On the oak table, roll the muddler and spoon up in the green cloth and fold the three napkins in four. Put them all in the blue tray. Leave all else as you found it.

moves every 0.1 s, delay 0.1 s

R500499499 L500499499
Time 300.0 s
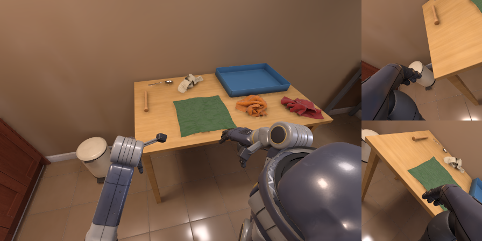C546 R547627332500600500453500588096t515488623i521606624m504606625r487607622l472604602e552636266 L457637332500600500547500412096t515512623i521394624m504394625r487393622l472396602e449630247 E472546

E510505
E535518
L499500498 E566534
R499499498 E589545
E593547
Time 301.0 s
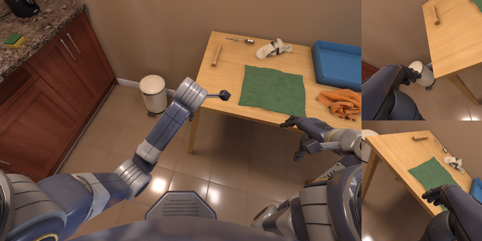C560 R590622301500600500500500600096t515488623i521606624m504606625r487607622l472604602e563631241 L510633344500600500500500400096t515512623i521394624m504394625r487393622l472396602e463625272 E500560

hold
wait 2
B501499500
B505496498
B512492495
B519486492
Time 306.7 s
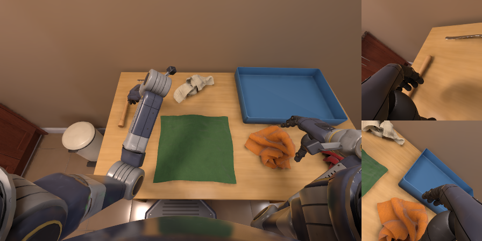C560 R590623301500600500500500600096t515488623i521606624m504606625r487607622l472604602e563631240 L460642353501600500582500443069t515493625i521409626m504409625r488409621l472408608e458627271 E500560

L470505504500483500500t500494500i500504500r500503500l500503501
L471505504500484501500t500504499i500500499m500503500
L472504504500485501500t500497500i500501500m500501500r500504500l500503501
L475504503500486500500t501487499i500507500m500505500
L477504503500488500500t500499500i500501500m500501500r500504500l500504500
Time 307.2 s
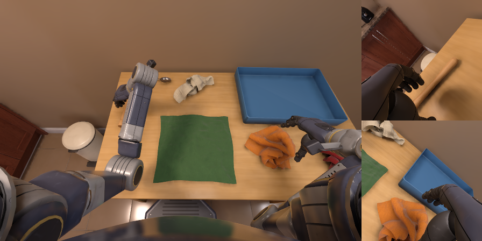C560 R590623301500600500500500600096t515488623i521606624m504606625r487607622l472604602e563631240 L444645356500600500596500471062t515490625i521413625m504413625r488414621l472411609e458625276 E500560

L479503503500489500500t500493499i500505500m500503500
L482503502501490500500t499505500i500502500m500504500r500503500
L485502502501492500500l500501500
L488502501500494500500t500502500i500503500m500503500r500503500l500503500
L492501500500496500500t500496500i500501500m500499500
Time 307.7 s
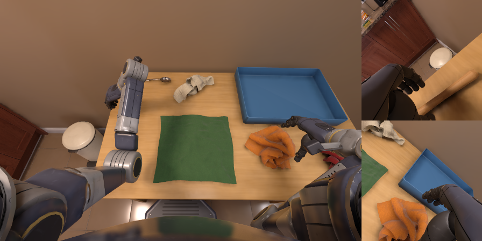C560 R590622301500600500500500600096t515488623i521606624m504606625r487607622l472604602e563631240 L434647358500600500599500489053t515486624i521419626m504418625r488418621l472415609e457623280 E500560

L495500500500497500500t501490499i500504499m500500499
Lt500498500i500502500m500501500
Lt500503500i501500500m500503500
L499500499i500499500
Li500499500
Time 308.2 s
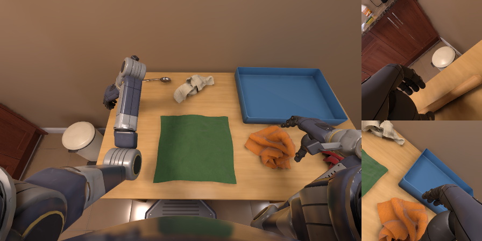C560 R590622301500600500500500600096t515488623i521606624m504606625r487607622l472604602e563631240 L433647358500600500600500493048t515483624i521421625m504420625r488419621l472418609e456622282 E500560

hold
hold
L500499498
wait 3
L499505499i500501500m500501500r500502500l500501500
L499512500i500501500m499500500r500503500l500502500
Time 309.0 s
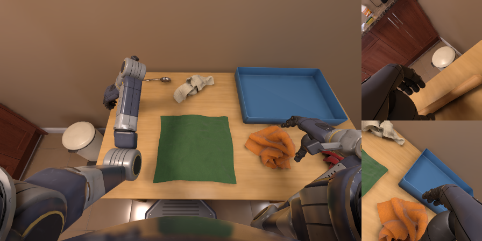C560 R590622301500600500500500600096t515488623i521606624m504606625r487607622l472604602e563631240 L433647358500600500600500493049t515485624i521421625m504421625r488419621l472418609e456622282 E500560

L499517500t500495500i500503500m500501500
L499520501500499500500t500498500m500502500r500502500l500502500
L500522501t500493500i500504500
L500521501t500499500i500502500m500503500r500502500l500502500
L499516500t500495500i500503500m500501500
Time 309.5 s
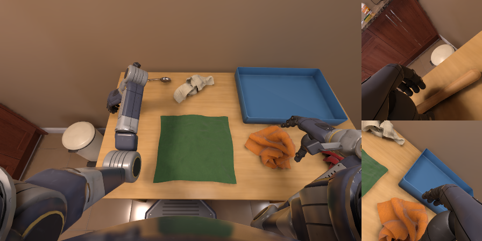C560 R590622301500600500500500600096t515488623i521606624m504606625r487607622l472604602e563631240 L433657359500600500600500494044t515482624i521424625m504423625r488423622l472421609e456623280 E500560

L499510500t500502500i500499500m500501500
L499504499i500499500
Li500499500
L500499499
hold
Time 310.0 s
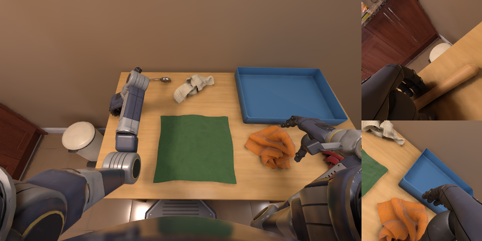C560 R590622301500600500500500600096t515488623i521606624m504606625r487607622l472604602e563631240 L433662359500600500600500494042t515482624i521425625m504424625r488424622l472422609e456623279 E500560

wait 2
Lt500495500i500505500m500505500r500505500l500505500
hold
Li500505500r500505500l500505500
Lt500496500i500505500m500505500r500505500l501505500
Lt500496500i500505500r500505500l501505500
Li500505500m500505500r500505500l500505500
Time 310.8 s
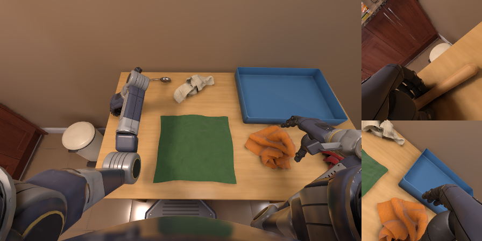C560 R590622301500600500500500600096t515488623i521606624m504606625r487607622l472604602e563631240 L433662359500600500600500494032t515477624i521431625m504430625r488430622l472428609e456623279 E500560

L499500499t500496500i500505500m500505500r500505500l500505500
Lt500496500i500505500m500505500r500505500l500505500
Lt500496500i500505500m500505500r500505500l500505500
Lt500496500i500505500m500505500r500505500l500505500
Lt500496500i500505500m500505500r500505500l500505500
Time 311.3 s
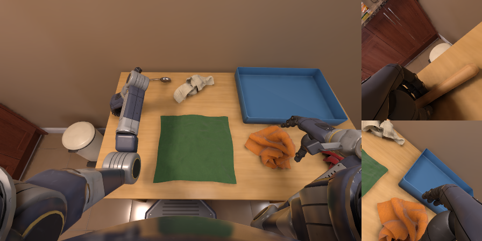C560 R590622301500600500500500600096t515488623i521606624m504606625r487607622l472604602e563631240 L432662359500600500600500494018t515471624i521438626m504438625r488438622l472436609e456623279 E500560

Lt499500500m500505500r500505500l500505500
Lt500498499i500502499m500500499r500501500l500505500
Lt500489497i500504498m500501499r500501499
Lt501480494i500507497m500502498r500502499
Lt502477493i499510497m500504499
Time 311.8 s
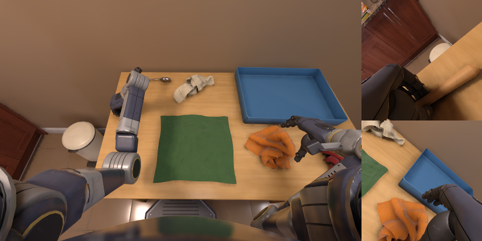C560 R590622301500600500500500600096t515488623i521606624m504606625r487607622l472604602e563631240 L432662359500600500600500494015t515471624i521442625m504441625r488442622l472444609e456623279 E500560

Lt501480493i499511496m500505498
Li499512496
Lr500503499
hold
Li499513495
L500496499
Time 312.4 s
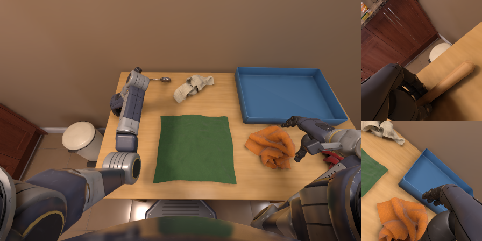C560 R590622301500600500500500600096t515488623i521606624m504606625r487607622l472604602e563631240 L432662359500600500600500494012t516468624i521441626m504441625r487442622l472444609e456623279 E500560

L500490499
L501485498
L501481497
L501480497
L501482497
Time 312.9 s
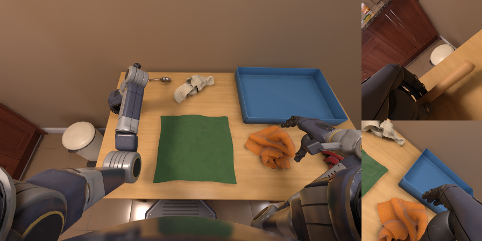C560 R590622301500600500500500600096t515488623i521606624m504606625r487607622l472604602e563631240 L433655359500600500600500494012t516468624i520441626m504441625r487442622l472444609e456623280 E500560

L503486496500501500500
L505490495500503500500
L509493492500505500500t499481494r501503499
L514494489500507500500
L518494486500510500500
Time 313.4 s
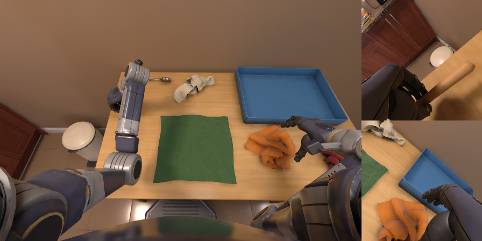C560 R590622301500600500500500600096t515488623i521606624m504606625r487607622l472604602e563631240 L436649356500600500599500488012t516468624i520441625m504441625r488442622l472444609e457624279 E500560

L521494484500512500500
L525494482500514500500
L528495480500516500500
L530496479500517500500
L531496478500517500500
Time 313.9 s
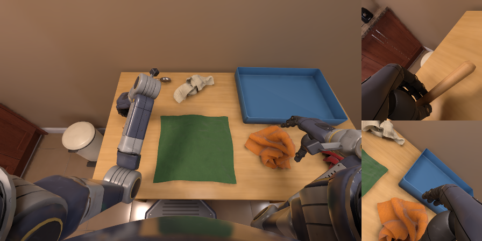C560 R590622301500600500500500600096t515488623i521606624m504606625r487607622l472604602e563631240 L450646346500600500593500462012t516469624i520441625m504441625r488442622l472444609e456628269 E500560

L531496477500518499500
L531497477500518499500
L530497478500518500500
L529498478499517500500
L527499479499516500500
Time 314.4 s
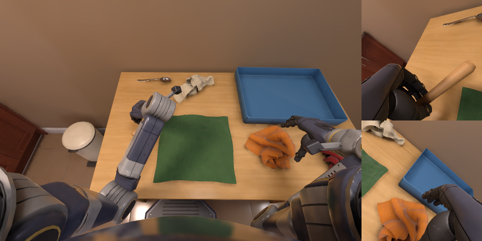C560 R590623301500600500500500600096t515488623i521606624m504606625r487607622l472604602e563631241 L468645334500600500574500433012t516469624i520441625m504441625r488442622l472444609e453631257 E500560

L525499480500515500500
L524500480500515499500
L524501479500515499500
L525503477500516500500
L526504476500517500500
